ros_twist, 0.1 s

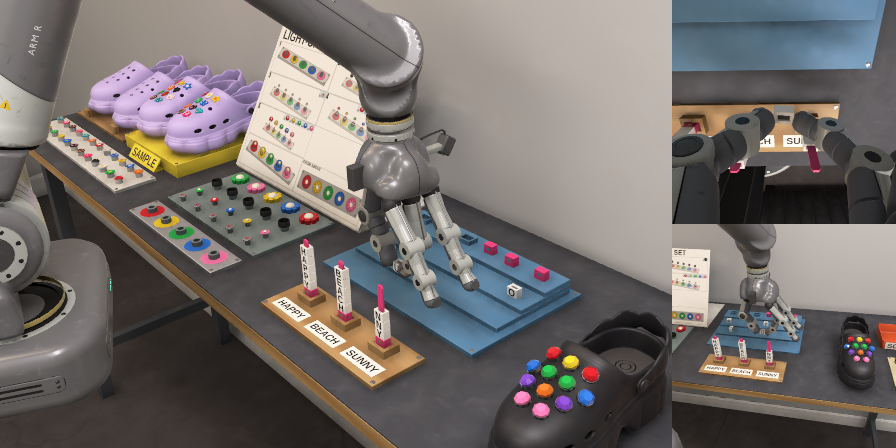R 547 24 108, 1 0 -100, 33 -95 0, 15, tips 0 -20 176, 30 113 166, 0 17 178, -30 113 166. Base. Camera 277 -920 666, 18 87 -45, 97 -23 -7

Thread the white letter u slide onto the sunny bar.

twist: {linear: {x: -0.124, y: -0.147, z: 0.108}, angular: {x: 0.02, y: -0.02, z: 0.20}}
gripper: {position: 0.000}
thumb: {thumb_x: 0.000, thumb_y: 0.000, thumb_z: 0.000}
index: {index_x: 0.000, index_y: 0.000, index_z: 0.000}
middle: {middle_x: 0.000, middle_y: 0.000, middle_z: 0.000}
ring: {ring_x: 0.000, ring_y: 0.000, ring_z: 0.000}
cmd_vel: {linear: {x: 0.000, y: 0.000}, angular: {z: 0.00}}
